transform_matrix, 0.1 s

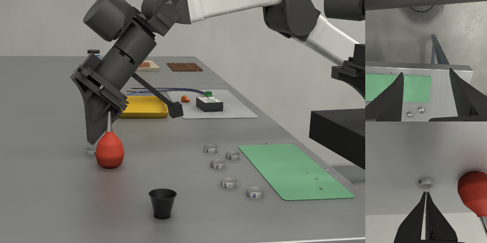R 686 -241 30, 64 6 -77, 4 99 11, 2. L 271 27 107, 3 0 -100, -3 100 0, 75. Camera 808 701 313, -28 -93 -26, -96 28 3
right matrix: -0.769 0.038 0.639 0.686 0.097 0.994 0.058 -0.241 -0.632 0.106 -0.767 0.030; gripper: 0.002
left matrix: -0.999 -0.030 0.031 0.271 -0.030 1.000 -0.002 0.027 -0.031 -0.003 -1.000 0.107; gripper: 0.075

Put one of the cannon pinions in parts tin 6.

right matrix: -0.769 0.037 0.638 0.685 0.097 0.994 0.058 -0.241 -0.632 0.106 -0.768 0.026; gripper: 0.001
left matrix: -0.999 -0.029 0.031 0.271 -0.029 1.000 -0.002 0.027 -0.031 -0.002 -1.000 0.106
